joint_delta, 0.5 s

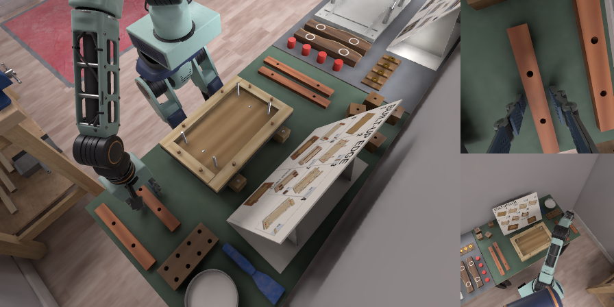R joints 48 49 -8 84 9 48 -58, 371 -462 22, 0 0 -100, -3 -100 0, 47. Torso joints 389. Base. Camera 734 -465 706, -35 34 -87, 75 66 -5

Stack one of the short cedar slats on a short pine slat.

R500500500500500500500453 B500500500
